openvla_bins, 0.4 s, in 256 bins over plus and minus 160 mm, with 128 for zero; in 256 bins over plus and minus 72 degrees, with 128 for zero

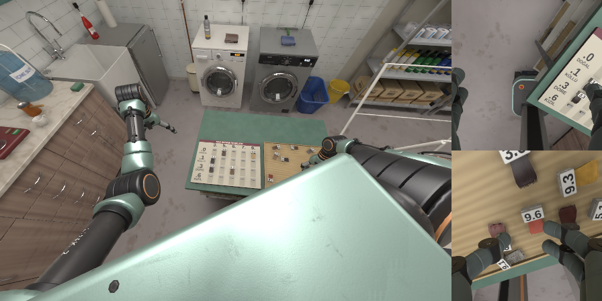R 451 126 812, -4 66 75, 89 37 -27, 34, tips 0 -26 146, 12 25 147, -12 24 147. L -314 -66 705, 0 50 87, 91 -35 20, 126, tips 0 75 145, 12 -74 147, -12 -74 147. Base. Head -24 60. Camera 830, 0 -50 -87

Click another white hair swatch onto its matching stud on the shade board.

135 129 129 129 128 128 69 128 128 128 128 128 128 128 128 128 128 128 128 128 128 128 255 128 128 128 128 128 128 128 128 128 128 128 128 128 128
